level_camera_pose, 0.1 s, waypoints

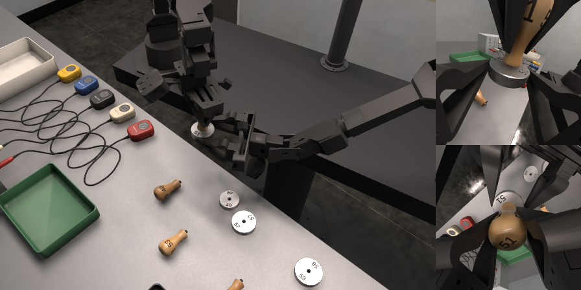R -38 540 527, 0 100 -2, 42 -2 -91, 25. L -34 580 526, -98 1 22, 22 1 98, 51. Camera 756, 0 76 65, 100 1 0
R490635382500600498542498409025 L492645381402501522522501598051

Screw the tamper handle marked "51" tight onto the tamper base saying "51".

R490635382500600498499498400016 L492645381402502522522502598040
